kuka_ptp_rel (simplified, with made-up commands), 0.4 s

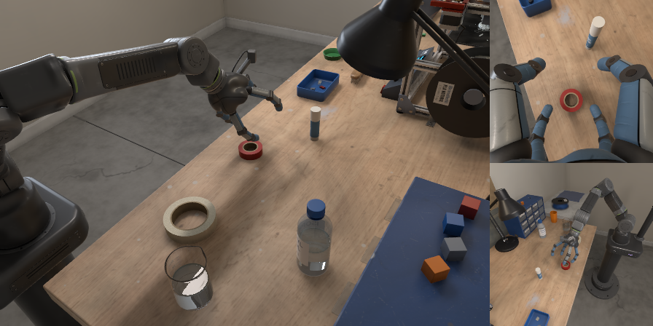R joints -78 -44 -94 104 120 -41 -22, 507 -353 111, 57 -23 -79, -78 -45 -43, 108, tips 0 -62 147, 62 0 147, 0 62 147, -62 0 147. Camera -137 -829 632, 59 48 -64, 58 -81 -8

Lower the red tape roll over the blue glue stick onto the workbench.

PTP_REL {A1 -1.82, A2 -0.60, A3 -2.35, A4 -0.01, A5 -1.52, A6 1.44, A7 1.08}
GRIP(108.9)
